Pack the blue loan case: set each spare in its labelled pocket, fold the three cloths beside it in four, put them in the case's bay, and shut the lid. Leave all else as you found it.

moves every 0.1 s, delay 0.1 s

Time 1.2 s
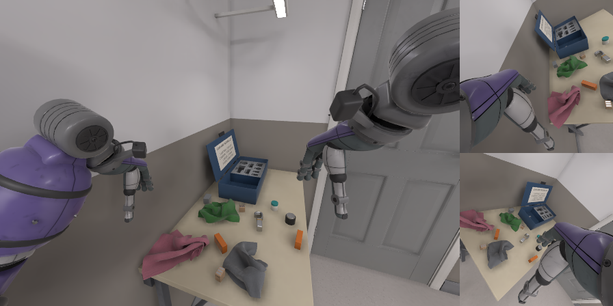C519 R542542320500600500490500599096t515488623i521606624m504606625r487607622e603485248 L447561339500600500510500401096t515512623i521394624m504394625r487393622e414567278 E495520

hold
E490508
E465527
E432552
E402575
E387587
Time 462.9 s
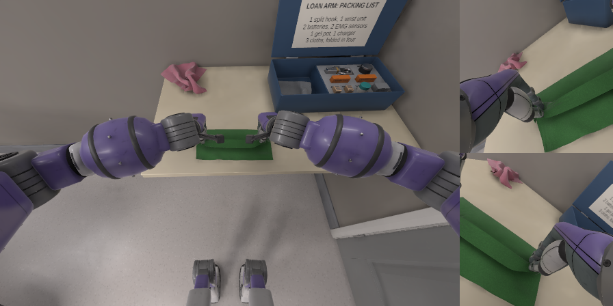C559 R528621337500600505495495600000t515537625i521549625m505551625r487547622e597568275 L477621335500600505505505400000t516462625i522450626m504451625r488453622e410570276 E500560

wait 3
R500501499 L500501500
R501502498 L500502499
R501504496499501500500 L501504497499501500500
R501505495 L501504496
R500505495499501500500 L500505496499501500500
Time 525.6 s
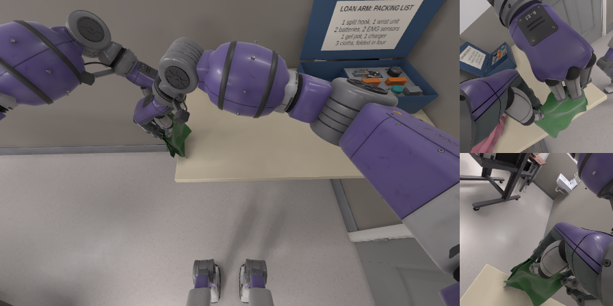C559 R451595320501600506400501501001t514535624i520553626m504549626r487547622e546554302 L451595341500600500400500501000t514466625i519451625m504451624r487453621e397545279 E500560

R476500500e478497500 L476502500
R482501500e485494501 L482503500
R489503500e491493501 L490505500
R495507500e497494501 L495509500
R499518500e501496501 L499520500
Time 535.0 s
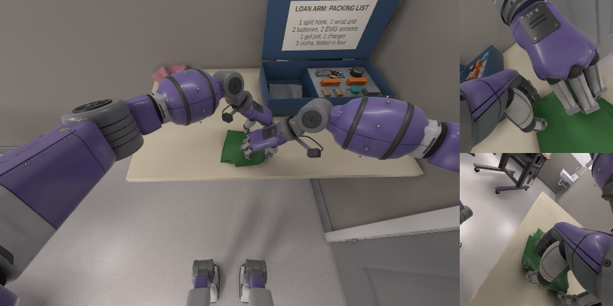C559 R524624320500600507400500502040t515519624i521575625m504575625r488574622e604554277 L525624342499600500400499501041t515481624i521425626m504425625r488425622e447561298 E500560

R501500500 L501500500
L501500500
L501499500
hold
hold
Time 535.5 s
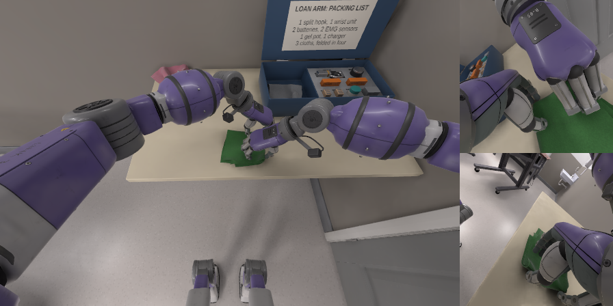C559 R525624320500600507400500502040t515519624i521575625m504575625r488574622e605554277 L525624342499600500400499501041t515481624i521425626m504425625r488425622e447561298 E500560

hold
R500493500 L500492500
R500485500499500500500 L500484500
R501478501498500500500 L498477500
R502474501497500500500 L497474500
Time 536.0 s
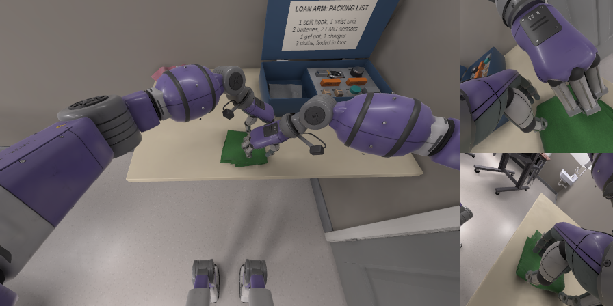C559 R525619320500600506400500502040t515519624i521575625m504575625r488574622e605552277 L525618342499600500400499501041t515481624i521425626m504425625r488425622e445559299 E500560

R504475500 L494476501500499499500
R507477501498500500500 L490479501500498500500
R513480501 L482483501500497500500e479489501
R520481503498501500500 L476485501500497500500
R527482504 L468487502500497500500
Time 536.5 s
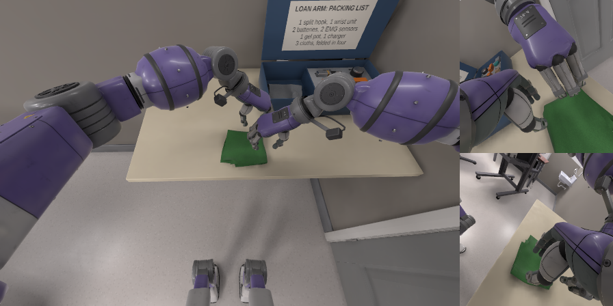C559 R530607321500600502400500502040t515519624i521575625m504575625r488574622e609546275 L518607342500600500400500497041t515481624i521425626m504425625r488425622e436553299 E500560

R532486504e513487487 L463490502499497500500
R535489505499500500500e513488486 L459493503499497500500
R535492505e511491487 L459495503500497500500
R530496504499501500500e508494489 L464497502
R524498503499501500500 L473498502500498500500
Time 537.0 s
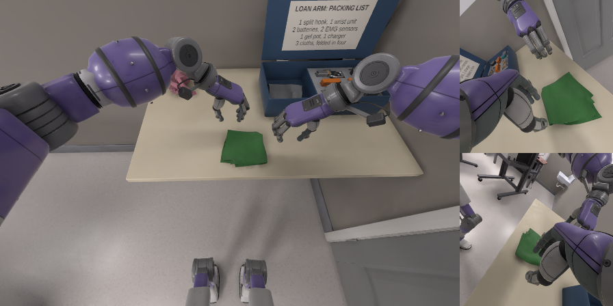C559 R548601323500600501400500503040t515519624i521575625m504575625r488574622e616541268 L497604343500600500400500492041t515481624i521425626m504425625r488425622e420551294 E500560

R513500502 L486500501
hold
hold
hold
B504500500
B515498500
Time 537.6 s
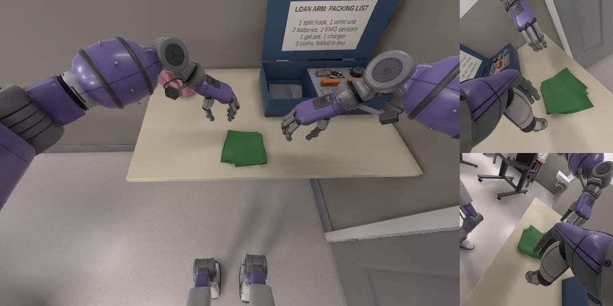C559 R551602324500600500400500503040t515519624i521575625m504575625r488574622e616541268 L494604344500600500400500491041t515481624i521425626m504425625r488425622e417551293 E500560

B530495499
B544493499
B554492499
L500501502 B556491499
B552492499
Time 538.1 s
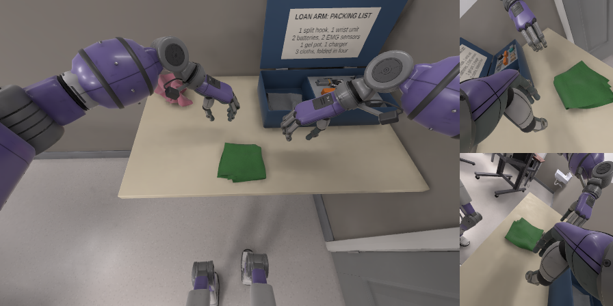C559 R551602324500600500400500503040t515519624i521575625m504575625r488574622e617541270 L494604344500600500400500491041t515481624i521425626m504425625r488425622e418551296 E500560

B541493499
B527496499
B511498499
hold
R500498497
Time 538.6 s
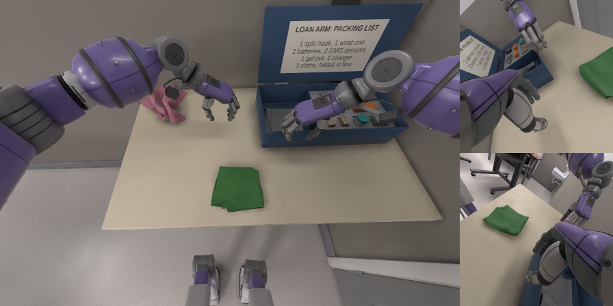C560 R551602324500600500400500503040t515519624i521575625m504575625r488574622e616541266 L494604344500600500400500491041t515481624i521425626m504425625r488425622e417551292 E500560

hold
hold
hold
hold
hold
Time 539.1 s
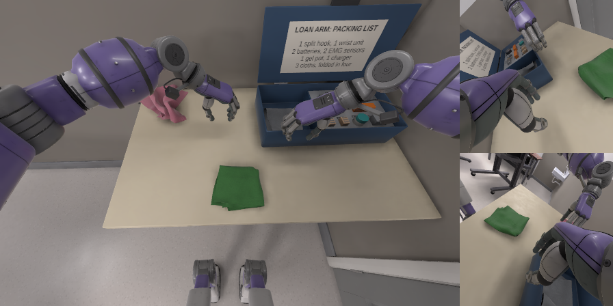C559 R551602324500600500400500503040t515519624i521575625m504575625r488574622e616541267 L494604344500600500400500491041t515481624i521425626m504425625r488425622e417551293 E500560

R502500507i500499500r500497500
R504499515500499500500t500505500i500497500m500499500
R507498523t500501501
R508499528500499500500t500503500
R510499532500499500500t500509499i500494499m500497500
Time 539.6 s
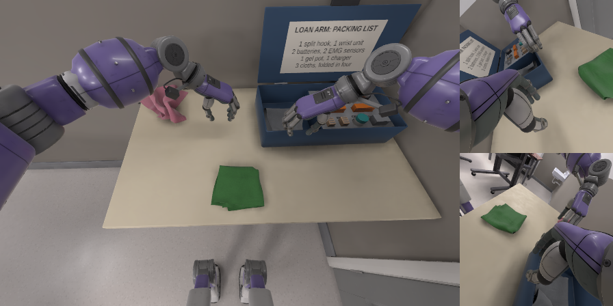C559 R553601331500600500400500502036t515522624i521572625m504574625r488572622e613542272 L494604344500600500400500491041t515481624i521425626m504425625r488425622e417551293 E500560

R510498534500498500500t500501500i500499500m501500500
R510497534t500505499i500496499m500499500
R509498531500499499500t500495500i500502500m500499500
R507499525500499499500t500497500
R505499518t500496501e487496514
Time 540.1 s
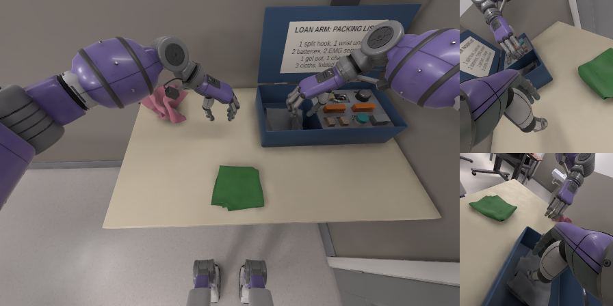C559 R558600348499600500400499500030t515525624i521569625m504572625r488572622e603544284 L494604344500600500400500491041t515481624i521425626m504425625r488425622e417551293 E500560

R503499510
hold
hold
hold
R500502500
